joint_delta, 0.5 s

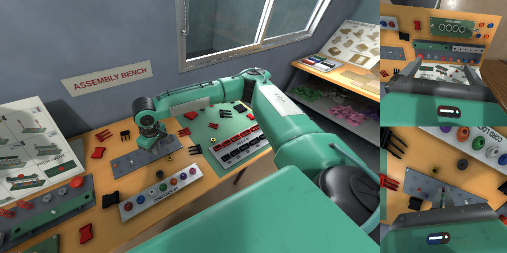R joints 84 27 -93 113 83 -87 47, 481 -46 68, 0 0 -100, -64 77 0, 7. L joints 101 82 -74 127 -71 111 -132, 386 402 286, -1 0 -100, 0 100 0, 110. Torso joints 560. Base. Camera 126 -31 570, 61 -29 -74, -42 -91 0

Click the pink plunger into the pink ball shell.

R509572479605497513310493 L499500500500499500500500 B500500500
